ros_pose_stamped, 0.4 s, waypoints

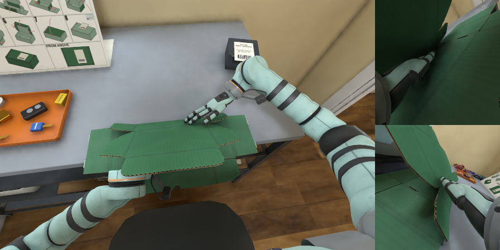R 417 -139 831, -42 14 -90, -5 98 18, 25, tips 46 87 63, 23 120 81, 3 129 85. L 350 2 787, 15 -26 -95, -87 42 -26, 26, tips 47 -87 62, 22 -120 82, 4 -131 82. Base. Head -8 50. Camera 157 -11 1303, 50 -9 -86, -14 -99 2
right_pose: {position: {x: 0.4168, y: -0.1393, z: 0.8309}, orientation: {x: 0.044, y: -0.973, z: -0.084, w: 0.212}}
right_gripper: {position: 0.0249}
right_thumb: {thumb_x: 0.0462, thumb_y: 0.0871, thumb_z: 0.0626}
right_index: {index_x: 0.0226, index_y: 0.1204, index_z: 0.0811}
right_middle: {middle_x: 0.0034, middle_y: 0.1289, middle_z: 0.0852}
left_pose: {position: {x: 0.3502, y: 0.0016, z: 0.7867}, orientation: {x: 0.518, y: -0.841, z: 0.154, w: 0.003}}
left_gripper: {position: 0.0259}
left_thumb: {thumb_x: 0.0467, thumb_y: -0.0873, thumb_z: 0.0625}
left_index: {index_x: 0.0223, index_y: -0.1203, index_z: 0.0815}
left_middle: {middle_x: 0.0037, middle_y: -0.1315, middle_z: 0.0822}
base: {forward: 0.0000, left: 0.0000, turn_left: 0.000}
head: {pan: -0.139, tilt: 0.865}

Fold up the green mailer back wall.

right_pose: {position: {x: 0.4363, y: -0.1331, z: 0.8342}, orientation: {x: 0.033, y: -0.979, z: -0.082, w: 0.182}}
right_gripper: {position: 0.0199}
right_thumb: {thumb_x: 0.0469, thumb_y: 0.0875, thumb_z: 0.0627}
right_index: {index_x: 0.0276, index_y: 0.1103, index_z: 0.0912}
right_middle: {middle_x: 0.0032, middle_y: 0.1288, middle_z: 0.0851}
left_pose: {position: {x: 0.3480, y: 0.0035, z: 0.7683}, orientation: {x: 0.526, y: -0.842, z: 0.114, w: 0.030}}
left_gripper: {position: 0.0107}
left_thumb: {thumb_x: 0.0463, thumb_y: -0.0872, thumb_z: 0.0626}
left_index: {index_x: 0.0203, index_y: -0.1121, index_z: 0.0896}
left_middle: {middle_x: -0.0032, middle_y: -0.0984, middle_z: 0.1063}
